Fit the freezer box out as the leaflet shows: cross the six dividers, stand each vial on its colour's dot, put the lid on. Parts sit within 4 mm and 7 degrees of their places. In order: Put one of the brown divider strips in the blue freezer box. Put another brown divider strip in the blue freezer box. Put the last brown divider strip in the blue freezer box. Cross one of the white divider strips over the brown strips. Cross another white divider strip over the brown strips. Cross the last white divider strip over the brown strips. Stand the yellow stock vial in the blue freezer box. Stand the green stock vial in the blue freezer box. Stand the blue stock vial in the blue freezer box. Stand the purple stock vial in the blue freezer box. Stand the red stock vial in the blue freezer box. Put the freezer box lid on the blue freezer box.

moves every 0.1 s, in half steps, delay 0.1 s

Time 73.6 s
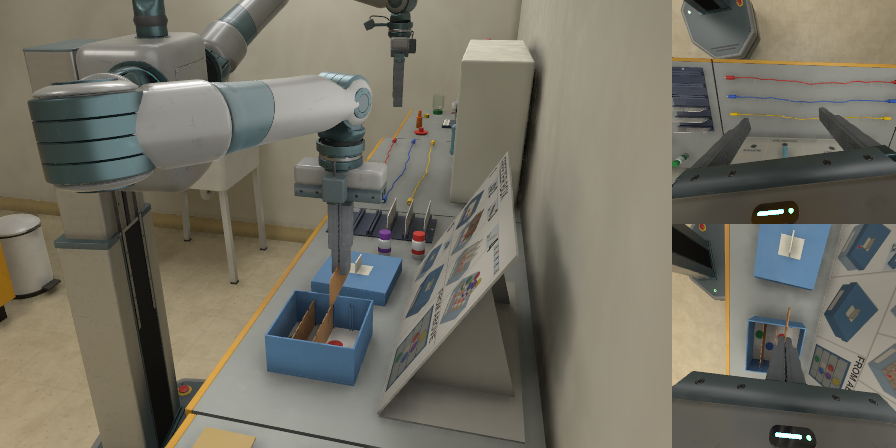C524 R501603436500600501597500474001e436532379 L543575642500600500508500600128e467492679

R500528445
R499522473
hold
R499504498
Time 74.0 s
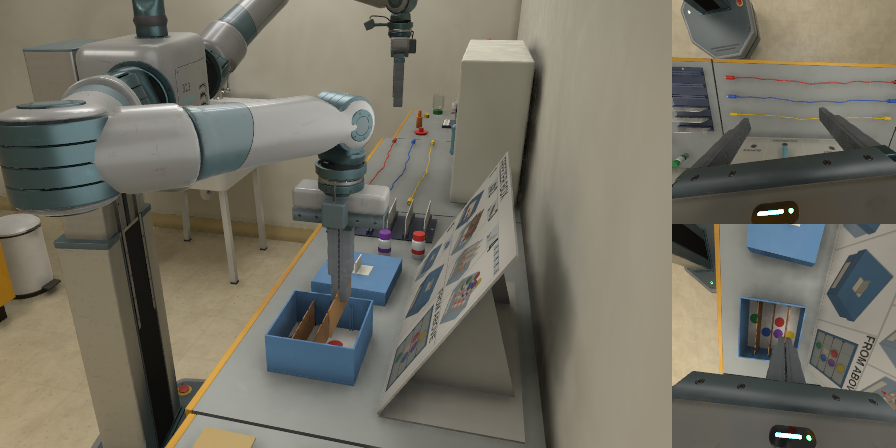C524 R501607429500600500597500474001e432535378 L543575642500600500508500600128e467492679

hold
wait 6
R499498503
hold
hold
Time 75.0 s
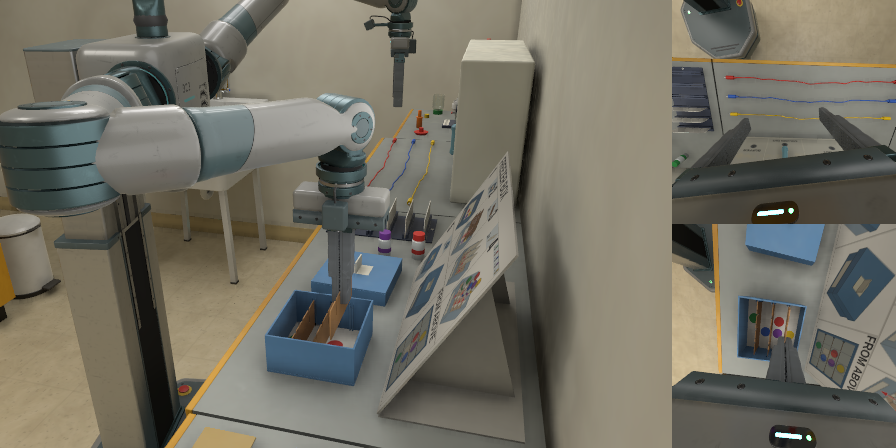C524 R501607429500600500597500474001e433535378 L543575642500600500508500600128e467492679

R499506503
R499514503
R499526503
R498534501e510502503
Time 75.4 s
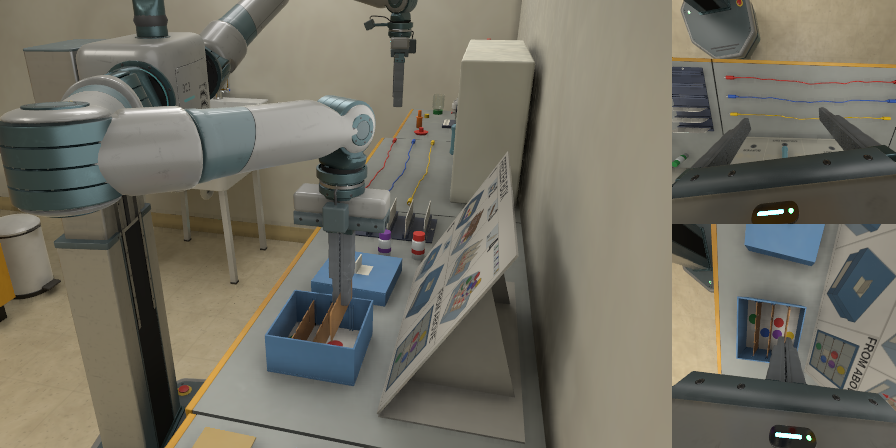C524 R501609429500600500597500474001e433536378 L543575642500600500508500600128e467492679

R496544501
R498550501
R498558501
R498562501
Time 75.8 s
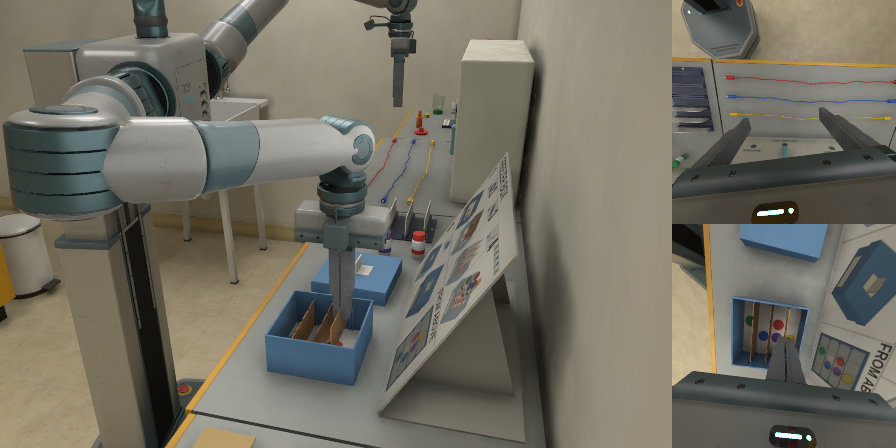C524 R501617429500600500597500474001e434537378 L543575642500600500508500600128e467492678

R497552499
R497536499
R498518501
hold
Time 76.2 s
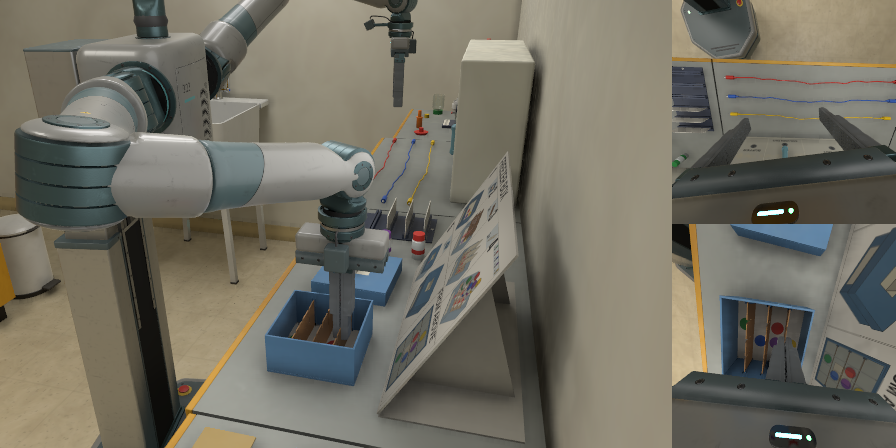C524 R501624429500600500597500474001e435540378 L543575642500600500508500600128e467492678

hold
hold
hold
R498500501500500500517
hold
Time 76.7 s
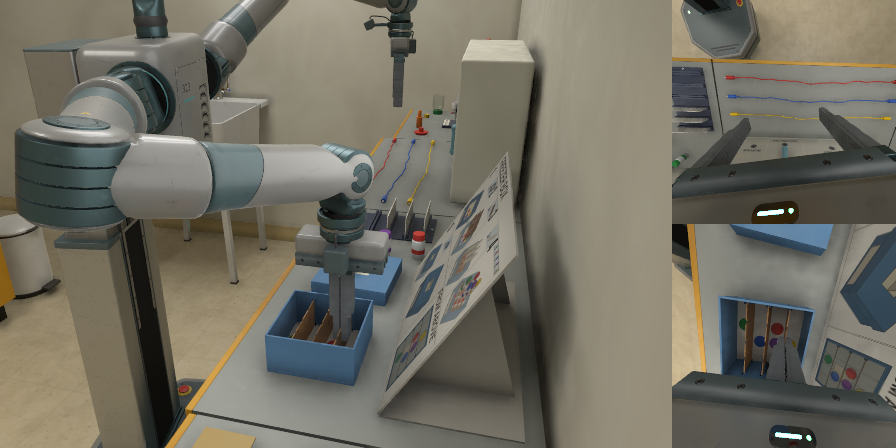C524 R501624429500600500597500474009e435540378 L543575642500600500508500600128e467492678

hold
hold
R496490501
R496474501
R499452503
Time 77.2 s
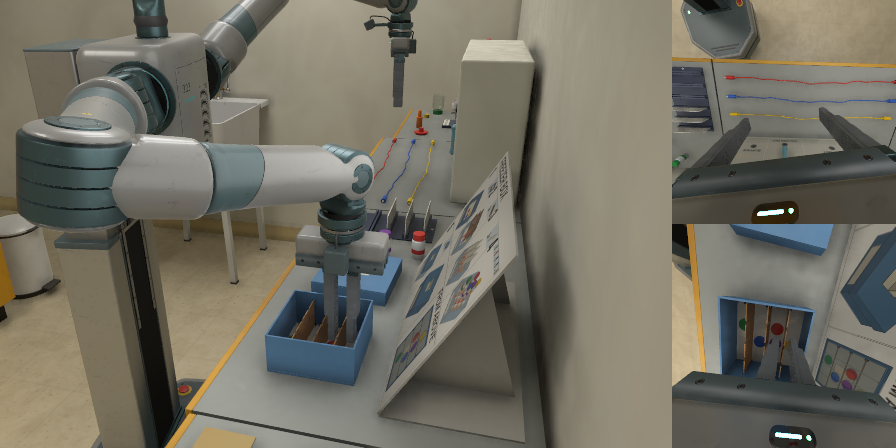C524 R501624429500600500597500474018e435539378 L543575642500600500508500600128e467492678

R499430503
R503424520e513470506
R510430545e540464516
R521448584e578458530
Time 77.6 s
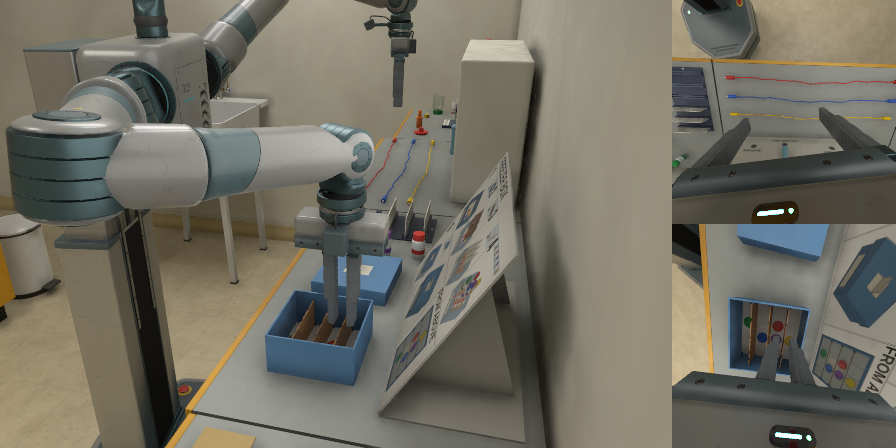C524 R501614430500600500597500474018e435536379 L543575642500600500508500600128e467492678

R530468621e611458544
R538482650e638458561
R541492664e650460576
R541496670e656466593
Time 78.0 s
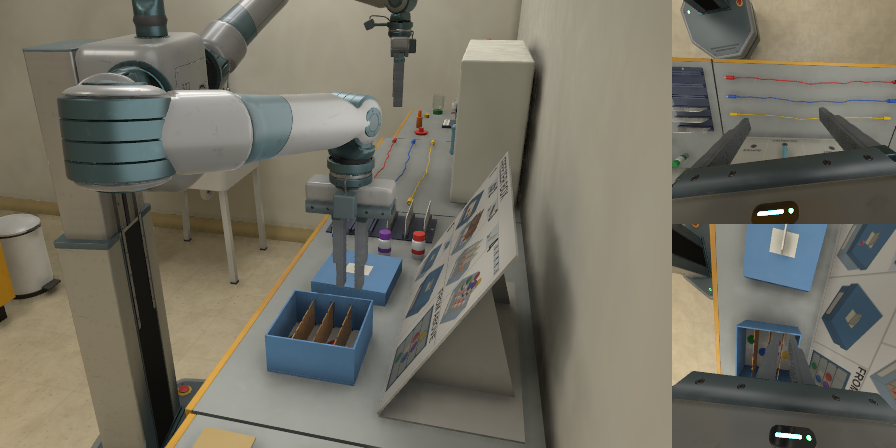C524 R506609449500600499597500474018e455529387 L543575642500600500508500600128e467492678

R541498670e651472604
R541498670e647478616
R541498670e636478621
R541498670
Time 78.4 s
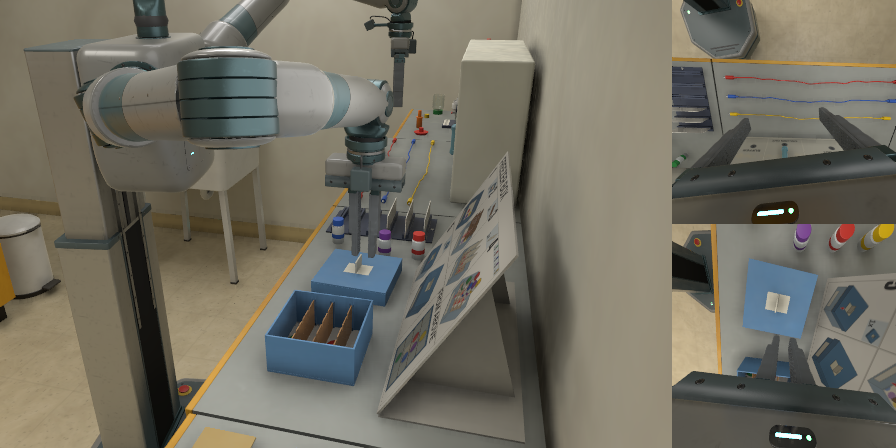C524 R513609476500600499597500474018e478524405 L543575642500600500508500600128e467492679

R543498669
R543500669
R541500670e598496650
R540498668e586498654
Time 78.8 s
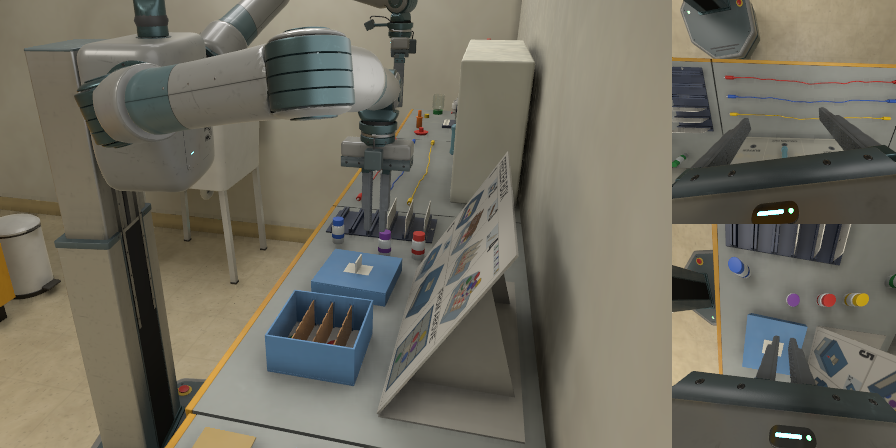C524 R520609503499600499597500474018e496523428 L543575642500600500508500600128e467492679

R542498667e575500658
R541502664e564508656
R540508660
R533516637
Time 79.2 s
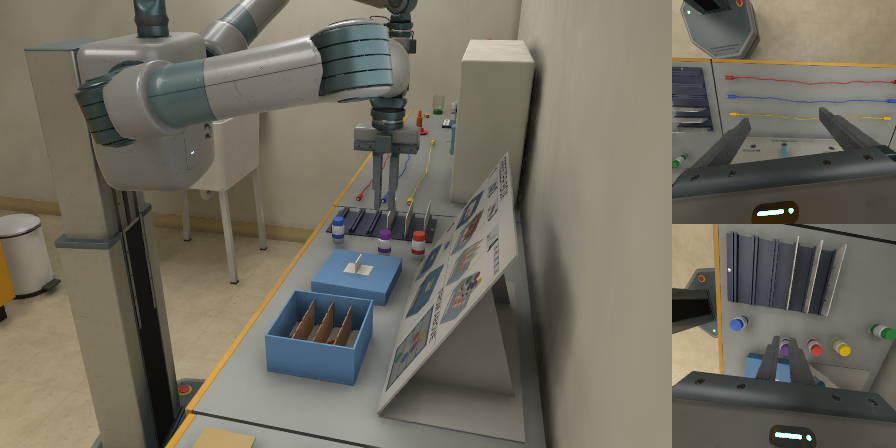C524 R526609530499600499597500474018e507523454 L543575642500600500508500600128e467492679

R527526605
R518528568
R508526535
R503516514
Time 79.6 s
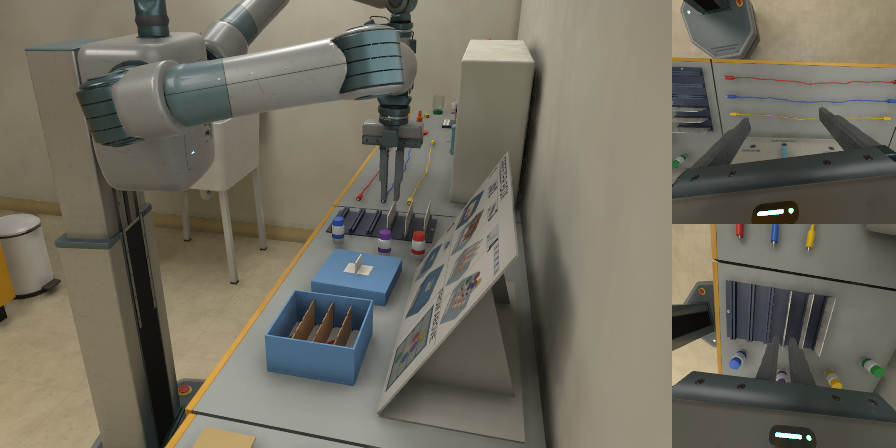C524 R531613548499600499597500474018e511527468 L543575642500600500508500600128e467491679

hold
hold
hold
hold
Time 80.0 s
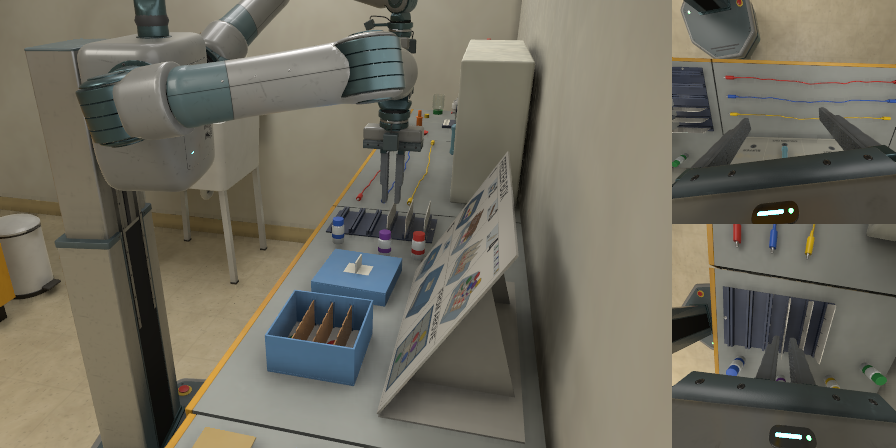C524 R531615549500600500597500474018e511528469 L543575642500600500508500600128e467491679

hold
hold
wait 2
R498498494
hold
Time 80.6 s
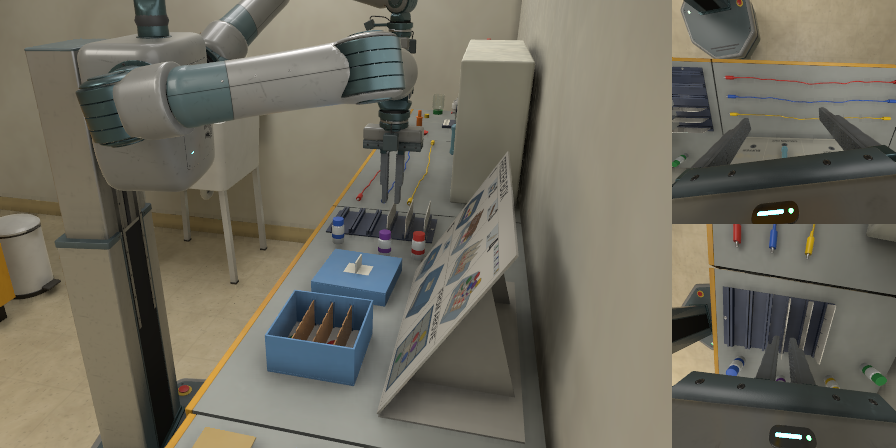C524 R531615549500600500597500474018e511528468 L543575642500600500508500600128e467492679

hold
R497498497
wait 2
R497512499
R499526498
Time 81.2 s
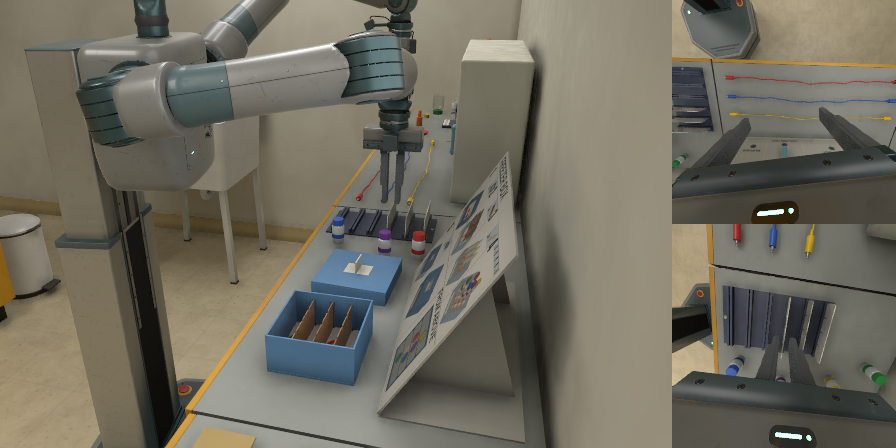C524 R531615548500600500597500474018e511528468 L543575642500600500508500600128e467492679

R497542499
R499548498
R497542499
R497530499
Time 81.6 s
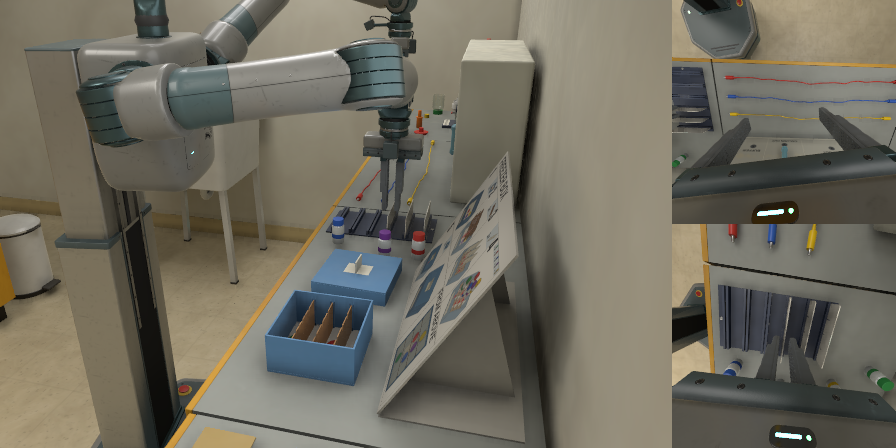C524 R531621548500600499597500474018e512532469 L543575642500600500508500600128e467492679

hold
R497506499501500497482
hold
hold
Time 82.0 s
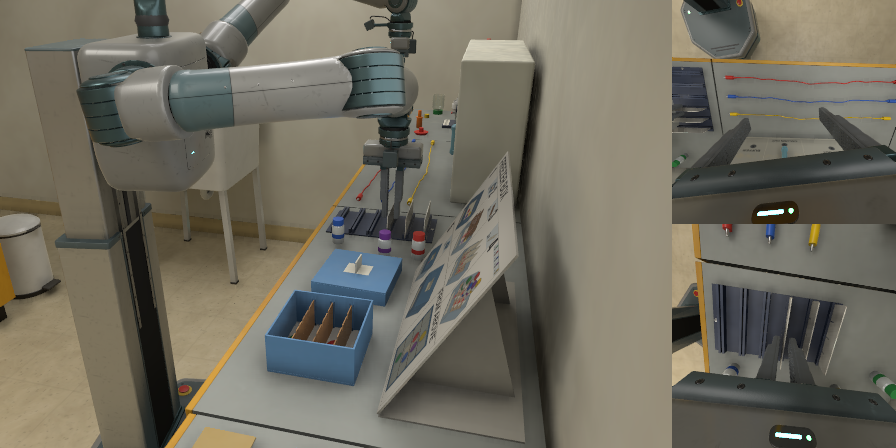C524 R531624549500600500597500474001e512533469 L543575642500600500508500600128e467491679

R499500498500500500500
R499498498
R499484498
R497466497
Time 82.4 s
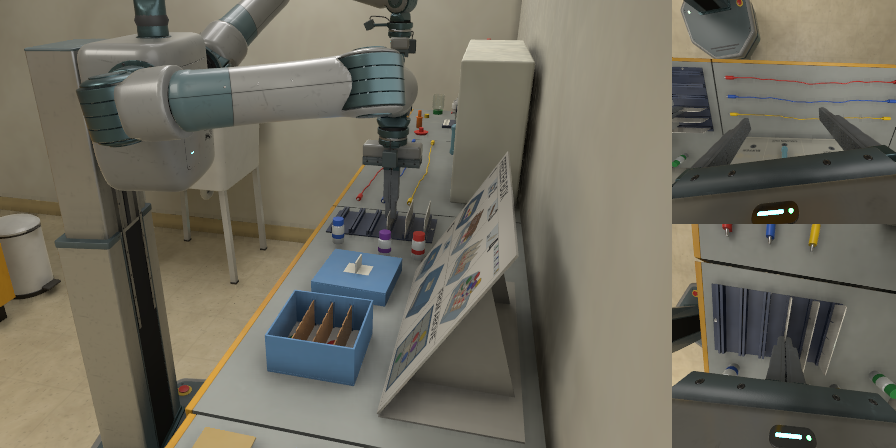C524 R531624549500600500597499474000e512533469 L543575642500600500508500600128e467492679

R497432497
R496404495
R491394482500496500500e485434482
R485402459500492500500
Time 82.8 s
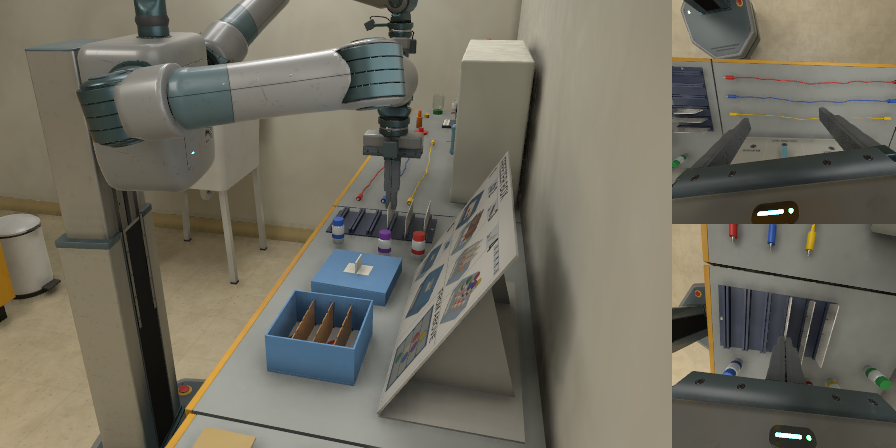C524 R531614548501600500597499474000e510526467 L543575642500600500508500600128e467492679

R474424420500478500500
R463448384501466502500
R455470355501450502500
R450486340501442502500
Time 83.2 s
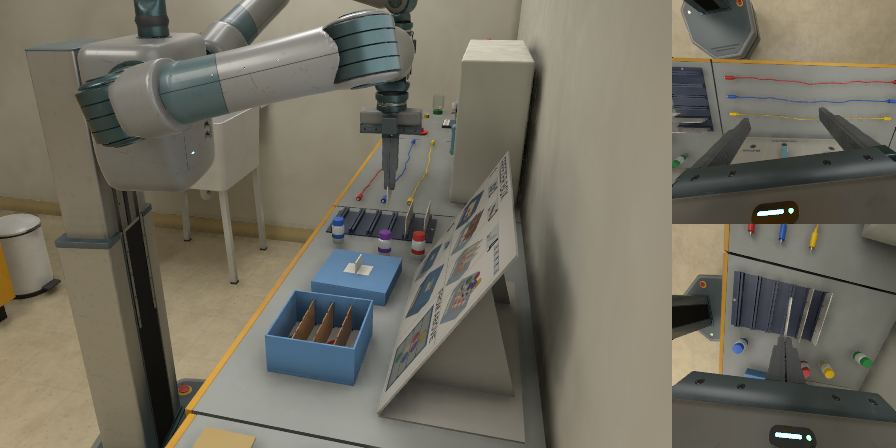C524 R528602536501600500599499486000e505520451 L543575643500600500508500600128e467492678

R448494334498436501500e435508347
R445498333498436501500e425512348
R446498335498436501500e414514352
R445500333498434501500e404524356
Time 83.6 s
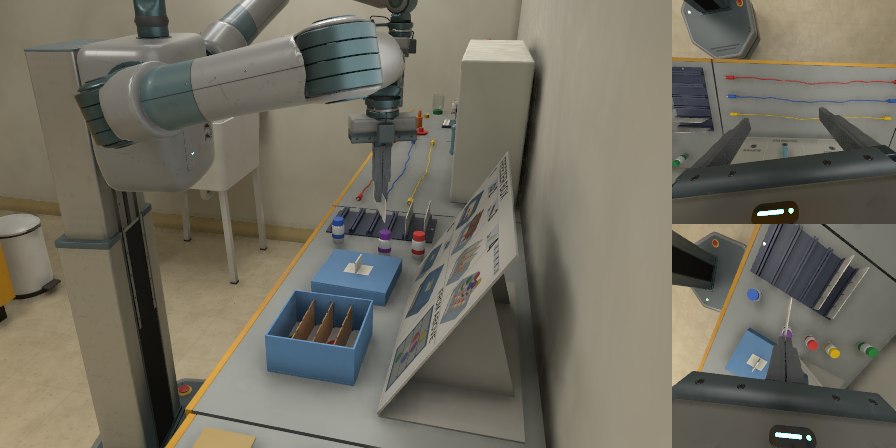C524 R520601510501600500598499520000e494521426 L543575642500600500508500600128e467492679

R447500332498434501500e393528360
R447500332499434503500e382528366
R447500332499436503500e370526372
R447500332499436503500
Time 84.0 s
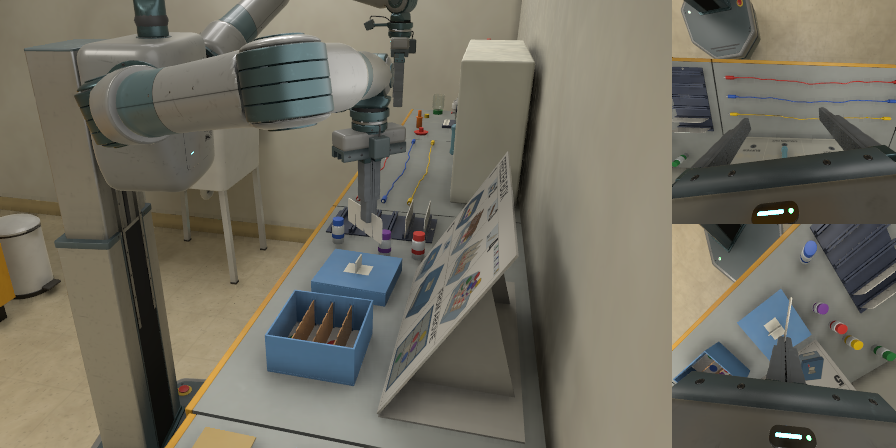C524 R512601483501600500584499554000e476525403 L543575642500600500508500600128e467492679

R445500333498434501500
R446498335498434501500
R448498334498434501500
R448500334498436501500e348538431
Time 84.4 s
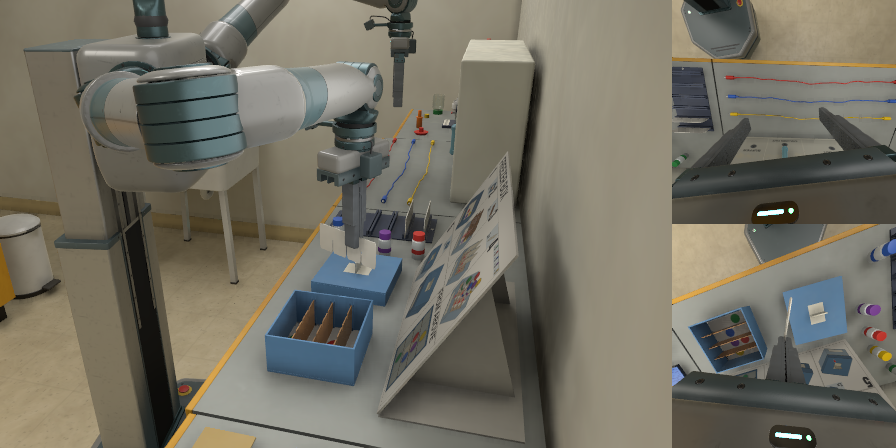C524 R505601457501600501560499580000e452531385 L543575642500600500508500600128e467492679

R450506340498442501500e355536445
R453512349498450501500e366538456
R461520378498466501500e394536470
R470528409498480501500e426530482
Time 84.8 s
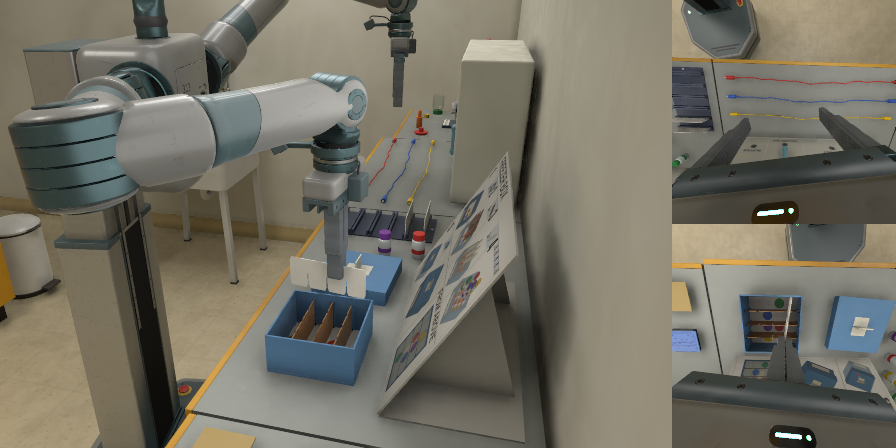C524 R497602431500600501532499595000e429538377 L543575642500600500508500600128e467492679

R483528447498490501500e459514491
R491522474e484508497
R497512491
hold
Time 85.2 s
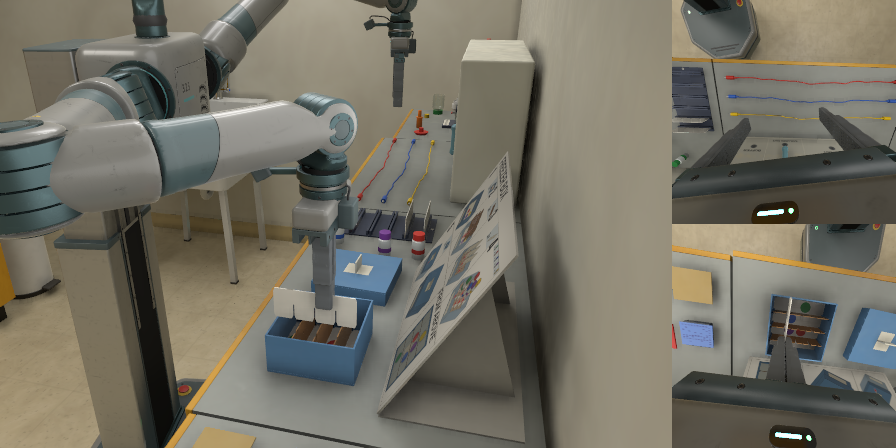C524 R495607422500600501526499597000e423540376 L543575642500600500508500600128e467492678

hold
hold
hold
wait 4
R499498504
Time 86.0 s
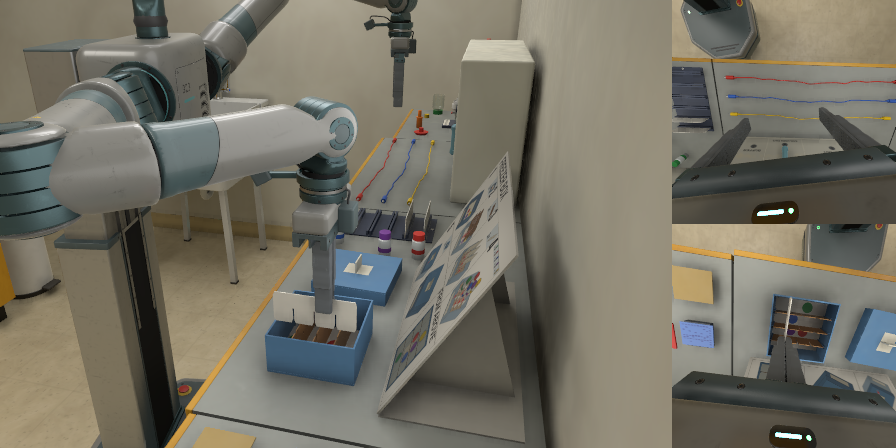C524 R495607422500600500526500597000e423540376 L543575642500600500508500600128e467492678

hold
hold
hold
hold
R498506501
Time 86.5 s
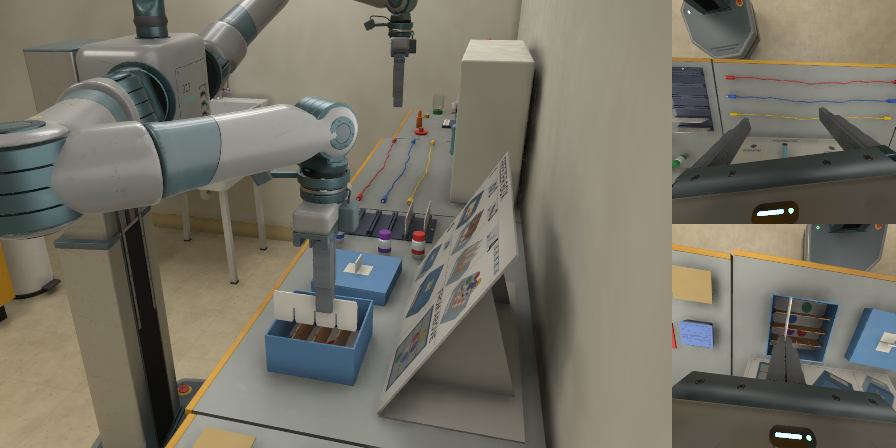C524 R495607422500600500526500597000e424540376 L543575642500600500508500600128e467492678

R498514501
R498526501
R498534501
R498544501
